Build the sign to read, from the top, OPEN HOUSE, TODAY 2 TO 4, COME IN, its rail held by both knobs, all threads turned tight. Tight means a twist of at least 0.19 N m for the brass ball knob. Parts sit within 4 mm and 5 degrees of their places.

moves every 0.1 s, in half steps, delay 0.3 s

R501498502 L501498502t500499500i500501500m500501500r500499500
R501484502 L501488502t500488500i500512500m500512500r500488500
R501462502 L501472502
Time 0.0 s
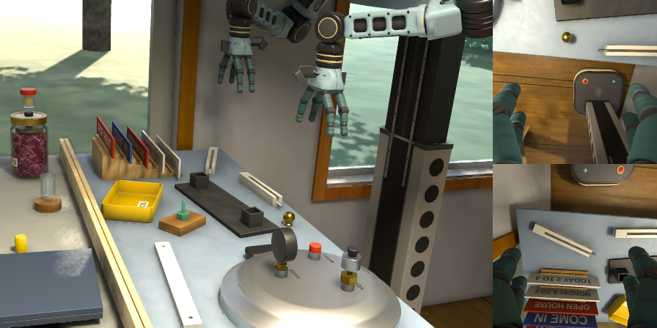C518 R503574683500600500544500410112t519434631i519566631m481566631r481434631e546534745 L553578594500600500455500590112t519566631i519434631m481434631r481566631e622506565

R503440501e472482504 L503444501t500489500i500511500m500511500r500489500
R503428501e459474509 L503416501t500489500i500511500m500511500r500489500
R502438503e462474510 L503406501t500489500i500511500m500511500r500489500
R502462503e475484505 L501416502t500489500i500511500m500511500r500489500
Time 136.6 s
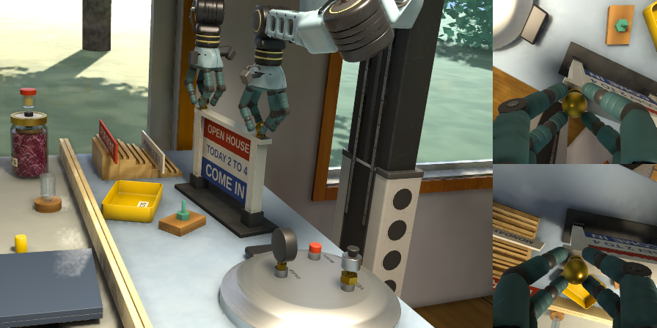C518 R483577629500600500574500433014t519485631i519515631m481515631r481485631e481496700 L518576571500600500413500550014t519515631i519485631m481484631r481515631e549515501

R502498499500358500500 L503500501500364500500
R503498501500358500500 L503500501500364500500
R502498499500356500500e491482492 L503500501500364500500
R503500501500356500500 L503500501500364500500
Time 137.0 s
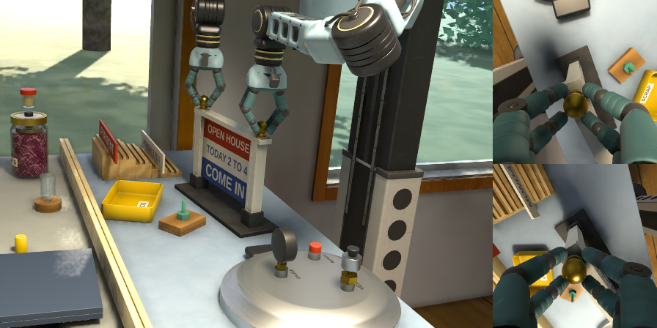C518 R483577628500600500600500506014t519485631i519515631m481515631r481485631e480494700 L518576570500600500403500478014t519515631i519485631m481484631r481515631e553521503

R502498499500358500500 L503500501500368500500
R503498501501374502500 L502500499500382500500
R503498501500396500500 L502500499500402500500
R503500501500432500500 L502500499500436500500
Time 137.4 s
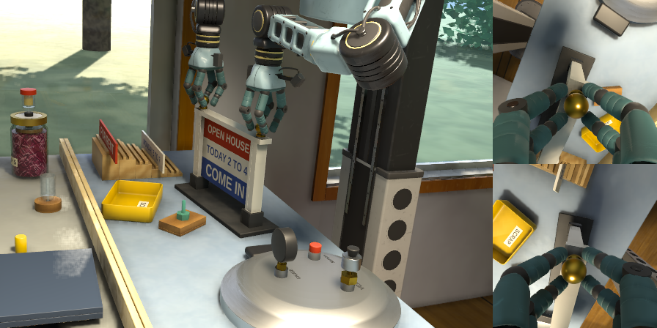C518 R483577628500600500573500568014t519485631i519515631m481515631r481485631e479492699 L518576571500600500437500423014t519515631i519485631m481484631r481515631e558526505

L503500501500466500500
hold
hold
R502498499
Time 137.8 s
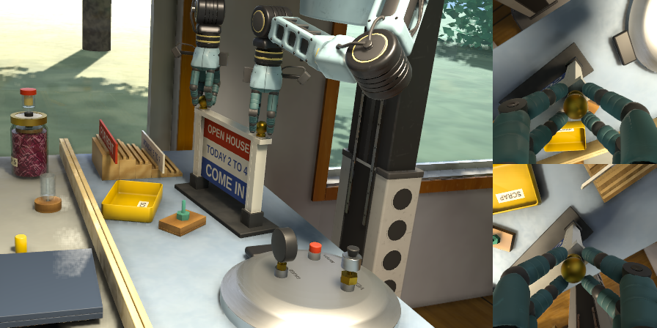C518 R483577629500600500518500598014t519485631i519515631m481515631r481485631e479490698 L517576570500600500491500400014t519515631i519485631m481484631r481515631e561531508

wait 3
R502500499500504500500t500506500i500495500m500495500r500505500 L503500498500506500500t500495500i500504500m500504500r500496500
R502500499500512500500 L502500499500512500500
R503500501500524500500t500506500i500495500m500495500r500505500 L502500499500522500500t500495500i500504500m500504500r500496500
R503498501501538502500t500506500i500495500m500495500r500505500 L503500501500536500500t500494500i500504500m500504500r500496500e485486490
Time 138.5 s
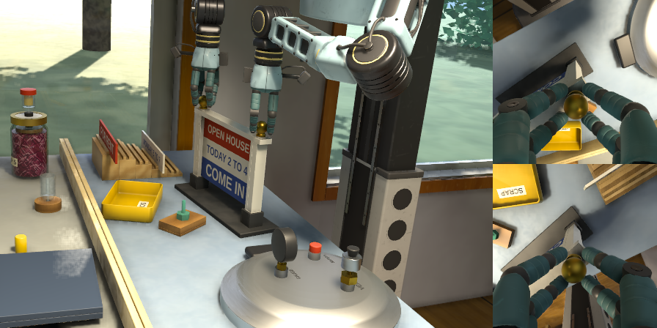C518 R483577628500600500515500599014t519485631i519515631m481515631r481485631e478490698 L518576571500600500495500400014t519515631i519485631m481484631r481515631e562531509

R503498501501564502500t500506500i500495500m500495500r500505500e500502500 L503498501500560500500t500495500i500504500m500504500r500496500
R503500501500590500500i500495500m500495500r500505500 L503498501500586500500t500495500i500504500m500504500r500495500
R503500501500612500500t500502499i500499499m500498499r500501499 L502498499500608500500i500505500m500504500r500499500
R503500501500628500500t500505497i500495497m500494497r500505497 L503500498500620500500i500505500m500499500r500501500
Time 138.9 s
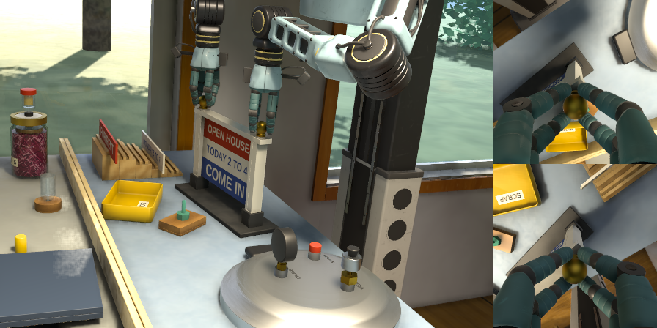C518 R483577628500600500525500597002t519492631i519510631m481510631r481490631e479491698 L518577571500600500484500401004t519509631i519489631m481489631r481511631e561530508

R503500501500636500500t500507497i500492497m500491496r500508497 L503500501500628500500t499497498i500504498m500503498r500496498
R503498501500640500500 L503500501500632500500t499494498i500507497m500506498r500491497
R503498501500640500500m500492497e505510504 L503500501500634500500
R503498501501640502500 L502498499500634500500t500495498i500507497
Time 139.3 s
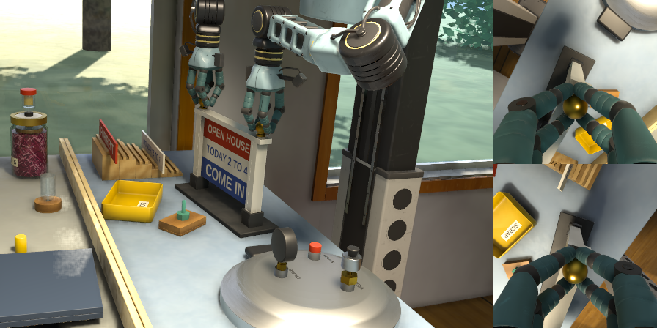C518 R483577628500600500572500569000t519494632i519508631m481508631r481493631e479492699 L517576570500600500437500423000t519506632i519492632m481492631r481510631e557526505

R502500499501640502500 L503498498500634500500
R502500499501640502500r500506497 L503498498500634500500m500506498
R502500499498642501500 L503498501501634502500
R503500501498642501500e506508506 L503498501501634502500r500493497
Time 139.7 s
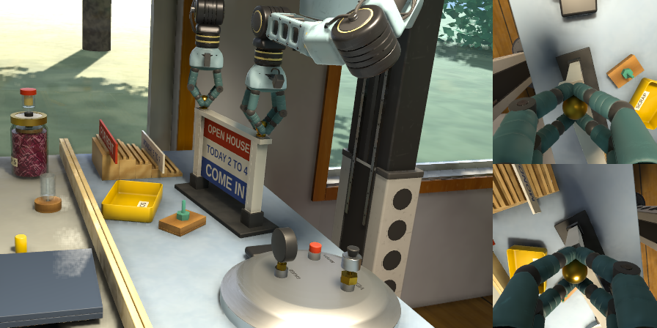C518 R483577628500600500600500499000t519495631i519507631m481507631r481494631e480494699 L518577571500600500401500485000t519504631i519492631m481493631r481508631e553521503

R503498501498642501500 L503498501500634500500
R503498501500640500500 L502498499500634500500
R503498501500640500500 L502498499500634500500
R503500501500640500500 L502498499500634500500
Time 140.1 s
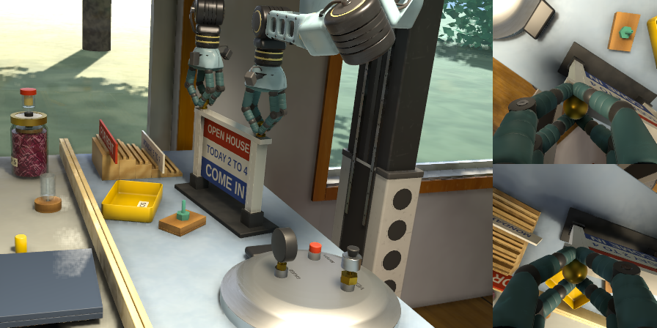C518 R483577628500600500571500429000t519495631i519507631m481507631r481494631e481497700 L518577571500600500417500555000t519504631i519492631m481494631r481507631e549515501

R503500501500642500500 L503500501500634500500
R503498501501642502500 L503500501500634500500e476462498
R503498501499642503500 L503498501501634502500
R503498501499640503500e504506502 L503498501500632500500
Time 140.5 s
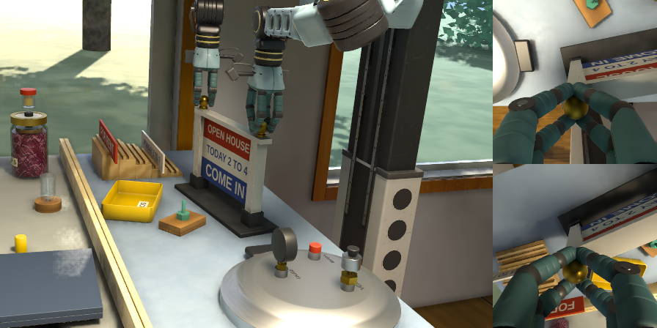C518 R483577628500600500501500400000t519495631i519507631m481507631r481494631e482498701 L517577570500600500476500597000t519504631i519492631m481494631r481507631e546510500

R503500501498640501500 L503498501500632500500
R503500501500640500500 L503498501500634500500
R503500501500642500500 L502498499500634500500
R503498501500642500500 L502500499500634500500
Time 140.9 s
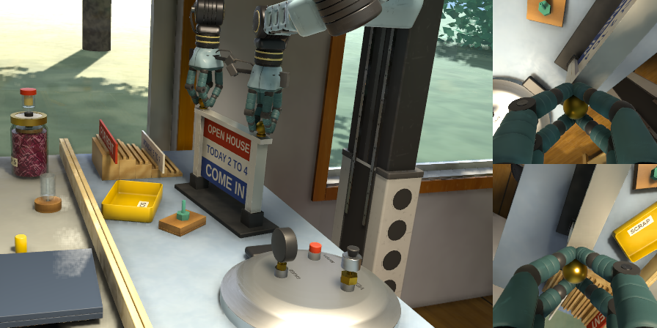C518 R483577628500600501438500422000t519495631i519507631m481507631r481494631e484501702 L518577571500600500539500592000t519504631i519492631m481494631r481507631e542505500

R502498499499642503500 L502500499500634500500
R503498501499640503500e505510501 L503498501500634500500
R503498501501640502500 L503498501500634500500
R503498501500638500500 L504498500500630500500
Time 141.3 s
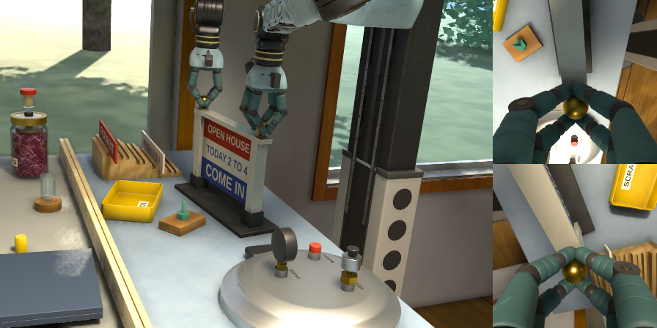C518 R483577628500600500400500497000t519495631i519507631m481507631r481494631e485502702 L517577571500600500594500534000t519504631i519492631m481494631r481507631e539499501

R502500499500624500500 L504500500500616500500
R502500499500602500500 L502498499500596500500
R504500500500568500500 L502498499500564500500
hold
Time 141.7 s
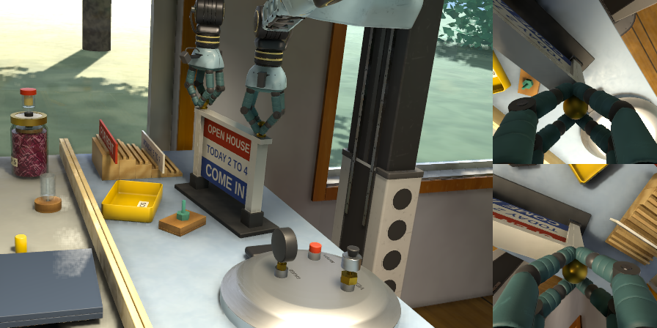C518 R483577628500600500426500568000t519495631i519507631m481507631r481494631e486504703 L518577571500600500592500462000t519504631i519492631m481494631r481507631e536494502

L503500501500514500500
hold
R502498499
hold
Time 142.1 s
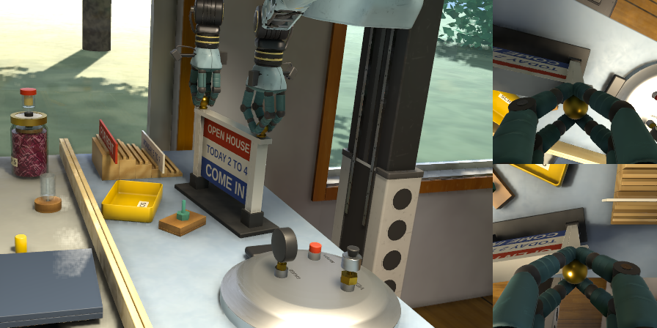C518 R483577628500600500464500593000t519495631i519507631m481507631r481494631e487506703 L517577571500600500568500427000t519504631i519492631m481494631r481507631e534491502

Rt499505498i500493497 L503498498m500504498
R503498501501492502500t499501499i500497498m500496498r500502499 L503498498500494500500t499499499i500504498m500501499r500497498
R503498501501482502500t499495499i500503499m500503499r500495500 L503498498500482500500t499506500i500498499m500495500r500503500
R503498501500458500500t500491500i500508500m500508500r500491501 L503498501500460500500t499510500i500494499m500491500r500507500
R502498499500434500500t500491500m500509500r500491500 L503498501500436500500t499510500i500493500m500491501r500508500
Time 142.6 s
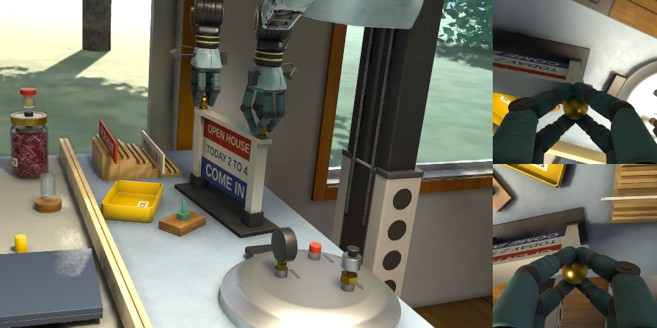C518 R483577628500600500465500594000t519495631i519507631m481507631r481494631e487506703 L517577571500600500567500426000t519504631i519492631m481494631r481507631e534491503

R502500499500404500500t500492500r500492500e491486496 L503500501500408500500t499509500r500507500e509518495
R503500498500380500500t500494500m500503500 L502500499500386500500r500506500
R502498499500364500500t500498500r500499500 L502500499500372500500i500499500m500499500r500503500
R503498501500358500500t500501500 L502500499500366500500t500499500r500500501
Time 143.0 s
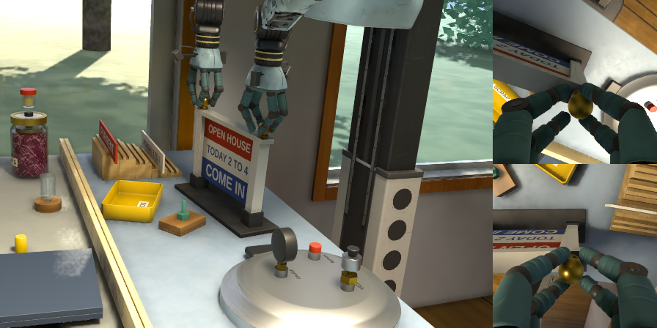C518 R483577629500600501449500586009t519488631i519513631m481513631r481487631e487506703 L518577571500600500579500439009t519513631i519488631m481487631r481512631e535492502

R503498501500356500500 L503500498500362500500r500499500
R503500501500354500500r500501500 L503498501501362502500r500498500
R503500501502354499500e489486493 L503498501501362502500
R502500499502354499500 L503500501500362500500t500499500
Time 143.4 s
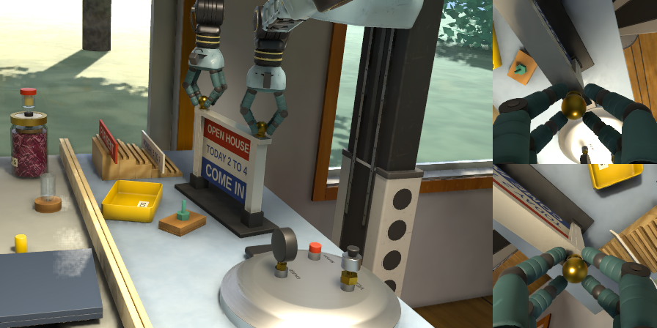C518 R483577628500600500403500524015t519484631i519515631m481516631r481484631e485503702 L517577571500600500600500509016t518517631i519485631m481485631r481517631e537497501

R502498499502354499500 L503500498500362500500
R502498499500354500500 L502500499500362500500
R503498501500354500500 L503500498500362500500
R503498501500354500500e491484492 L503500501500362500500
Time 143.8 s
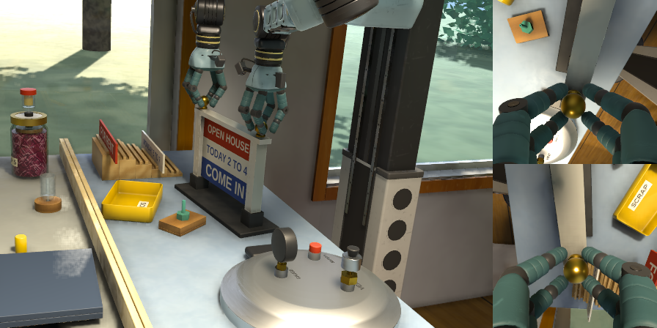C518 R483577628500600500416500446014t519485631i519515631m481516631r481484631e484501702 L518577571500600500566500575014t518515631i519485631m481485631r481515631e541502500

R503498501502354499500 L503500501500362500500
R502500499502354499500 L503500501500360500500
R502500499502356499500 L503500501500360500500
R502500499502356499500 L502500499500362500500
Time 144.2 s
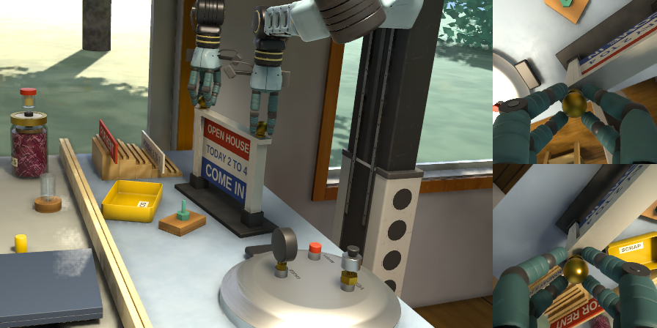C518 R483577628499600500470500404014t519485631i519515631m481516631r481485631e483499701 L518577570500600500505500600014t518515631i519485631m481485631r481515631e544508500

R503498501500354500500e492484493 L503500501500362500500
R503498501500354500500 L504500500500362500500e520528507
R503498501500354500500 L504500500500362500500
R502498499502354499500 L503498501500362500500
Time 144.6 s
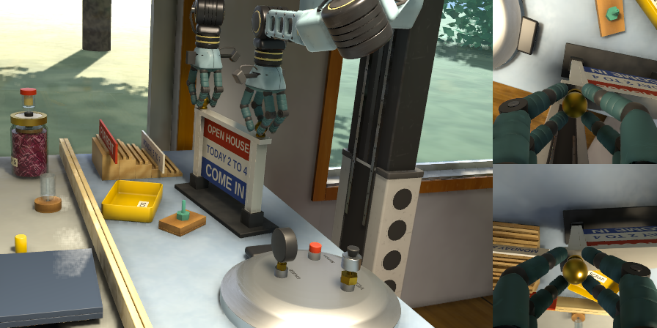C518 R483577628500600500556501417014t519485631i519515631m481516631r481485631e482497701 L517577571500600501427500569014t518515631i519485631m481485631r481515631e548514501

R502500499502354499500 L502498499500362500500
R502500499500354500500 L502498499500362500500
R503500501500354500500 L502500499499362498500
R503498501500354500500e492482493 L503500501500362500500
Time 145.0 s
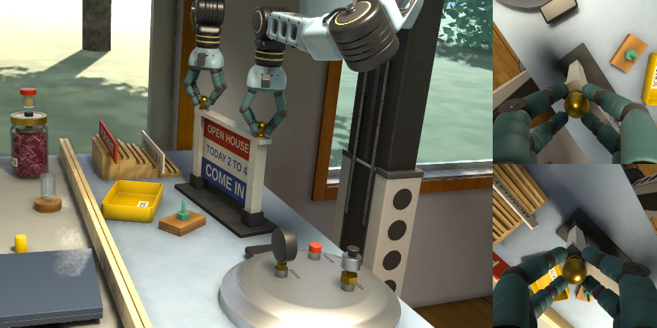C518 R483577628500600500599500484014t519485631i519515631m481516631r481485631e481495700 L518577571500600501400500499014t518515631i519485631m481485631r481515631e552519502

R503498501500354500500 L503500501500360500500
R502498499500358500500 L503500501500364500500
R502498499500374500500 L502500499500378500500
R502498499500394500500 L502500499500400500500
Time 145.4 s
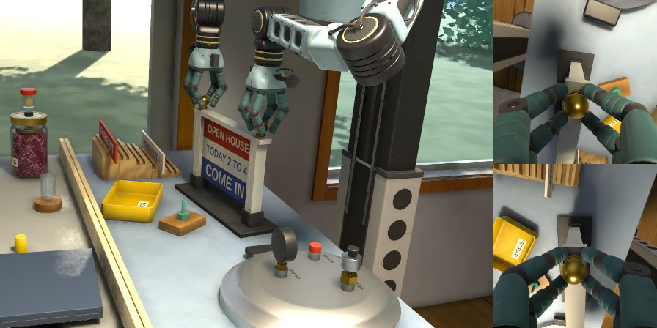C518 R483577628500600500580500560014t519485631i519515631m481516631r481485631e480493699 L518577570500600500428500431014t518515631i519485631m481485631r481515631e556524504

R503498501500430500500 L502500499500434500500
hold
hold
hold
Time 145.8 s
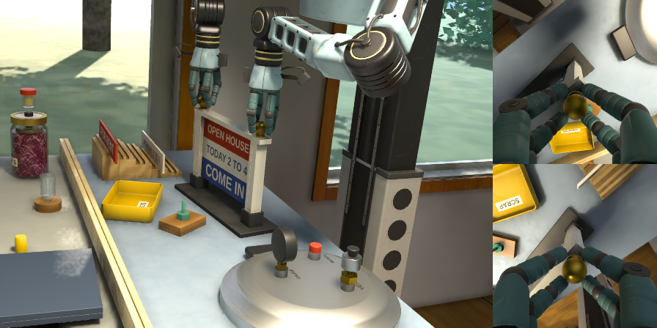C518 R483577628500600500525500597014t519485631i519515631m481516631r481485631e479491698 L517577570500600500485500401014t518515631i519485631m481485631r481515631e560530507

hold
hold
R502500499500506500500t500505500i500495500m500495500r500505500 L503498501500504500500t500495500i500505500m500505500r500495500
R502500499500512500500 L503500501500512500500
R503500501500524500500t500505500i500494500r500505500 L503500501500524500500t500495500i500505500m500505500r500495500
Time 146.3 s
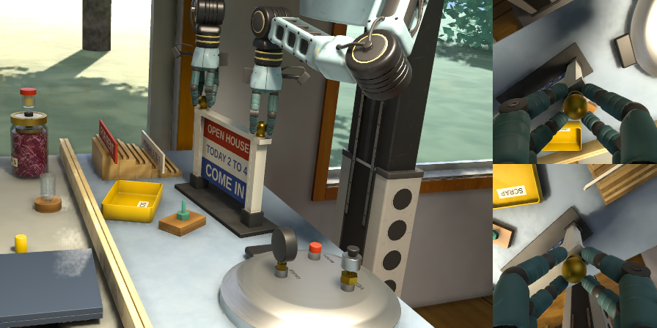C518 R483577628500600500515500599014t519485631i519515631m481516631r481485631e478490698 L517577570500600500495500400014t518515631i519485631m481485631r481515631e561531508

R503500501500538500500t500505500i500494500m500495500r500505500 L502500499500536500500t500495500i500505500m500505500r500495500
R503500501501564502500t500505500i500494500m500495500r500505500e499502498 L502498499498560501500t500495500i500505500m500505500r500495500
R502500499501590502500t500505500i500495500m500495500r500505500 L503498501498584501500t500495500i500505500m500505500r500495500
R503500498500612500500t500504500m500495500r500505500 L503500501500608500500t500499499i500502499m500502499r500497499
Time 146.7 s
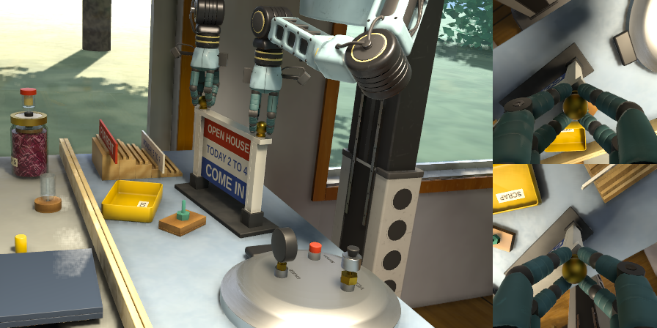C518 R483577628500600500523500597004t519490631i519510631m481511631r481489631e478491698 L518577571500600500487500401004t518510631i519490631m481489631r481511631e561531508

R503498501500626500500t500504498i500494497m500495498r500505498 L503500501500622500500t500495498i500508497m500508497r500491497
R503500501500636500500t500506498i500490496m500492497r500508497 L502500499500630500500i500509496r500491496
R503500501500640500500t500506497m500492496 L502498499500632500500
R503500501500640500500e505510504 L504498500500632500500
